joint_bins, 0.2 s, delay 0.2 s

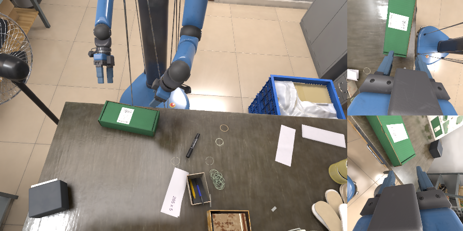R joints -5 -42 122 1 -28 -69, 347 -189 140, 79 8 -61, 60 -33 73, 60. L joints -8 10 104 27 -112 -79, 465 64 202, -6 -41 -91, -99 15 0, 60. Torso joints 746. Base. Camera 958 137 973, -47 1 -88, -6 100 5

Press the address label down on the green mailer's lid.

done
